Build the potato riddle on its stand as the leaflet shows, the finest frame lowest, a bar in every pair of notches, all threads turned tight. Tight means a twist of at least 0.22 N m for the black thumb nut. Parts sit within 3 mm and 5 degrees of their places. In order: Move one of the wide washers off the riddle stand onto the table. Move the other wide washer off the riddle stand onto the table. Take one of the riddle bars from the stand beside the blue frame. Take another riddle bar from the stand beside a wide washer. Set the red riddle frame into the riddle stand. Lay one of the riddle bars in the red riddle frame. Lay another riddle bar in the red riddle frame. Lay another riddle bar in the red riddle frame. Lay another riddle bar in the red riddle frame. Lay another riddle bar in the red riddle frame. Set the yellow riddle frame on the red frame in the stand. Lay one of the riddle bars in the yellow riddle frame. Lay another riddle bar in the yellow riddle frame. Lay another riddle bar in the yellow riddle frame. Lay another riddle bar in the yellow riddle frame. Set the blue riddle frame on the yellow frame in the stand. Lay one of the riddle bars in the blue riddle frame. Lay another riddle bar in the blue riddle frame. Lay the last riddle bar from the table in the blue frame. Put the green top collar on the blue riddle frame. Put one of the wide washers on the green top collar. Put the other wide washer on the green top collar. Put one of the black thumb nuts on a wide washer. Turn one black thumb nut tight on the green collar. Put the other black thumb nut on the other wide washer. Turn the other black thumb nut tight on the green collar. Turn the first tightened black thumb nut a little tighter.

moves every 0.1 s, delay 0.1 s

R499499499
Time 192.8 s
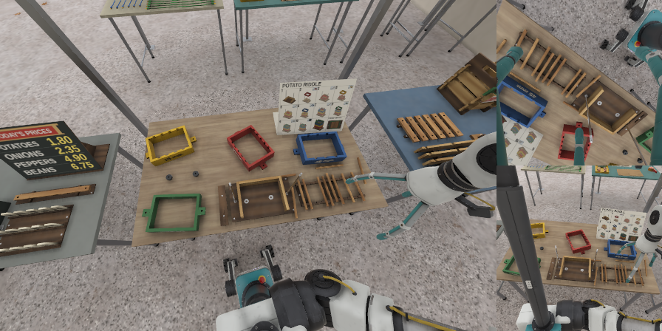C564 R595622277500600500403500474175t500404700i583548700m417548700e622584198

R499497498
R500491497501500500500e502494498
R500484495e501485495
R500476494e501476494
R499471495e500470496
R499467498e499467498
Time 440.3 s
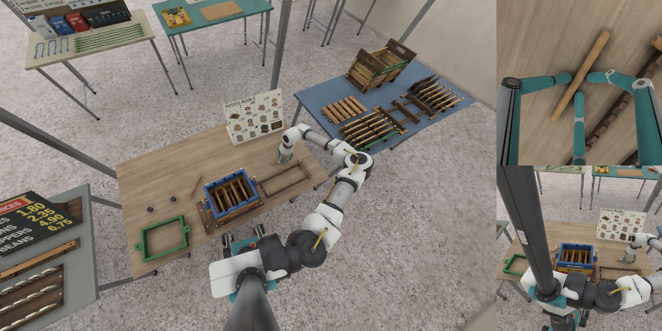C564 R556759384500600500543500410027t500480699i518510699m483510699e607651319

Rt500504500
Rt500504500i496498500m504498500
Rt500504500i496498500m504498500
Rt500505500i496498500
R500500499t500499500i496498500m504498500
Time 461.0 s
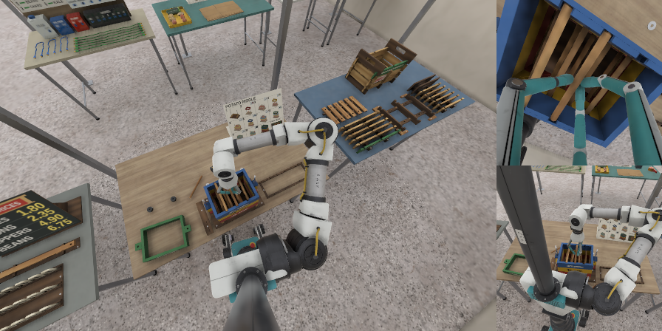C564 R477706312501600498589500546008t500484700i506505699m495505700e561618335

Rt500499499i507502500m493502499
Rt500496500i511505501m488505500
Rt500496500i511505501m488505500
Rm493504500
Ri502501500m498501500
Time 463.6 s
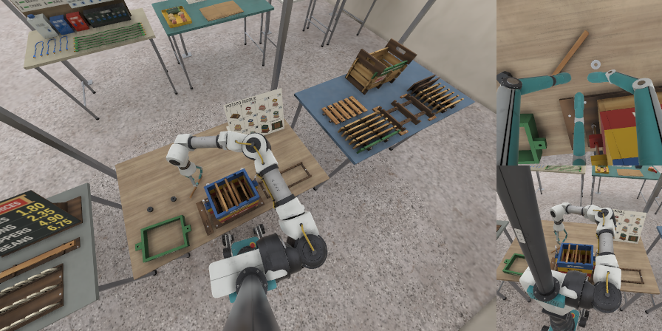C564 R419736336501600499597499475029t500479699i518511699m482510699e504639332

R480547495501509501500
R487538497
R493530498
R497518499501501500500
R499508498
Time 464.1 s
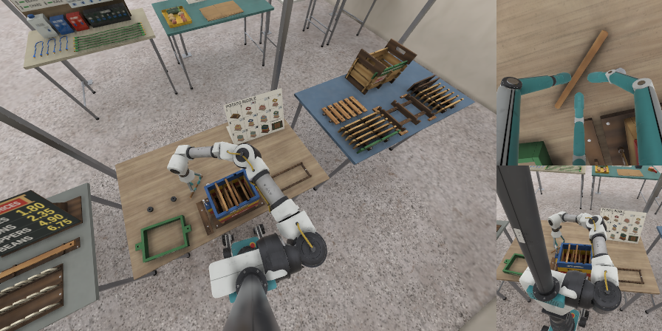C564 R413753335500600500594500467029t500479699i518511699m482510699e497650329

hold
hold
hold
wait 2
R502505501500501500500
R503512503500502501500
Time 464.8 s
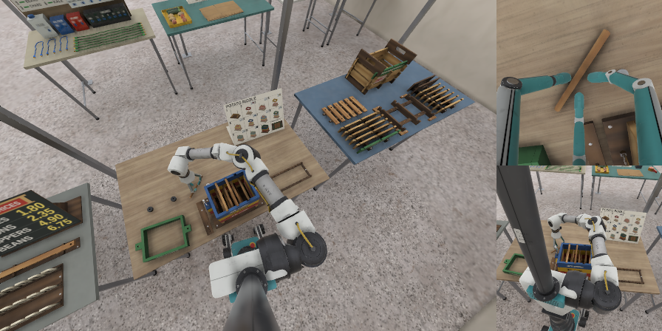C564 R413753335500600500594500467029t500479699i518511699m482510699e497650329

R503516503
R502515501
R500509499
hold
hold
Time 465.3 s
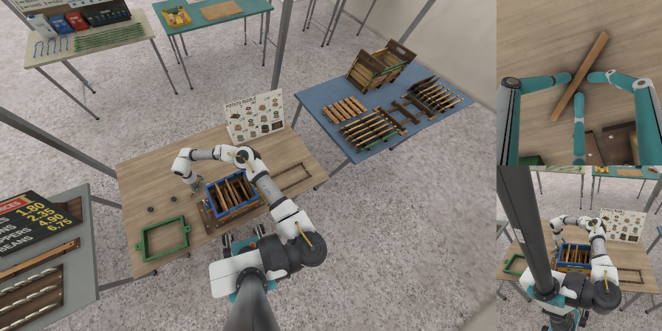C564 R414759336499600500594501465029t500479699i518511699m482510699e498654329

Rt500502500i498498500m502499500
Rt500504500i496497500m504498500
Rt500504500
Rt500504500i496498500m504498500
Rt500504500i496498500m504498500
Rt500504500i496498500m504498500
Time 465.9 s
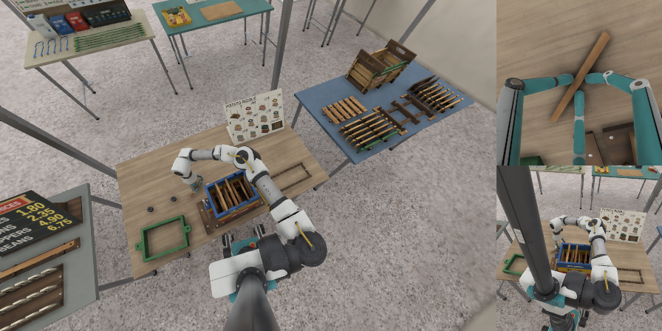C564 R414759337499600500594501465019t500484699i514508699m486508699e498654329

Rt500499500i496498500m504498500
Rt500499500i496497500m499500500
Ri496497500
Ri496497500
Ri496497500
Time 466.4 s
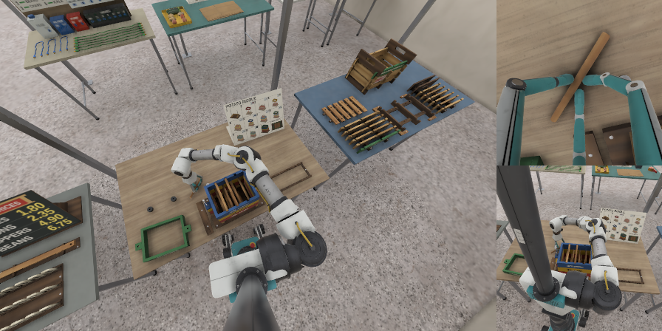C564 R414759337499600500594501465016t500483700i509506700m487508699e497654329

Ri500499500
Rt500505498i496497498m505497498
hold
R499499498t500504499m504498499
R500489498m501498500
R501476498i497496499m500498500
R506461498500497500500i498496499
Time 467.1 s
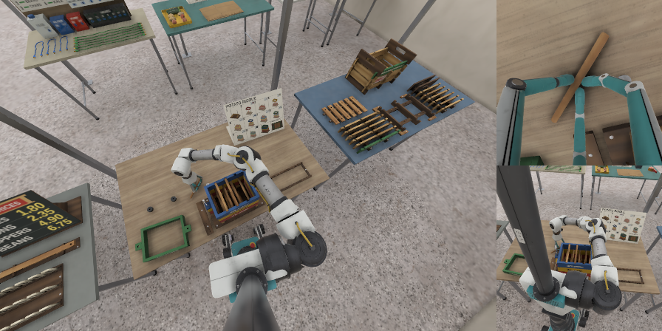C564 R414758336499600500594501465012t500485699i508506699m490507699e498652330

R512452496500495500500i498497499m501499499
R518445495500492499500
R521441495499491499500
R522440495499489499500e527461505
R522440494499488500500
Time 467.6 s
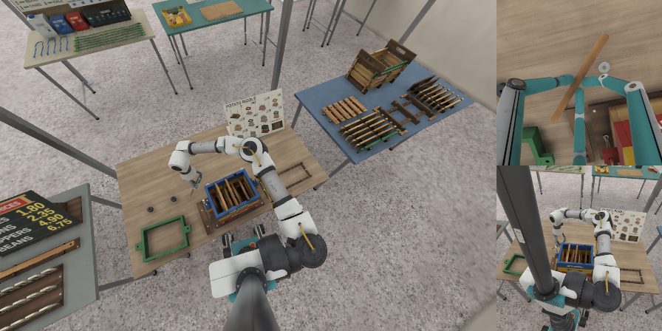C564 R421735335499600500597501474012t500485699i507506699m490506698e508636333

R523440494500487500500
R524440493500486499500
R527441493500485499500
R529443492500485499500
R533447491499485499500
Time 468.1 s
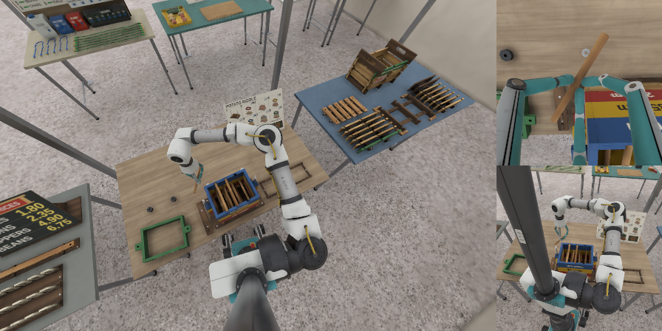C564 R432709332499600500600501495012t500485699i507506699m490506698e522620333

R538451490499485499500
R546460489500485499500
R552470488500485499500e551484500
R557483487500485499500e555490500
R560493486499486499500
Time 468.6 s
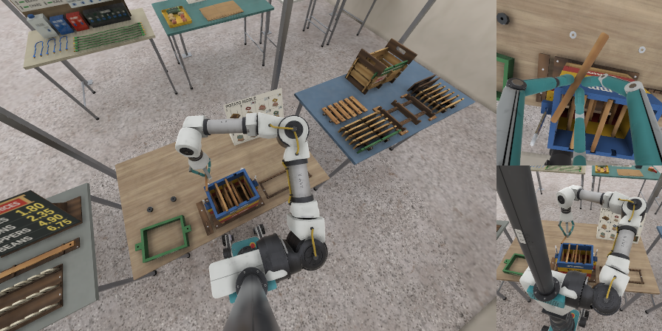C564 R451691328499600501598501518012t500485699i507506699m490506698e543611333

R561501486499487499500
R561504486499488499500
R560506486500488499500
R558509485500489499500e558509491
R553511487500491499500e552512490
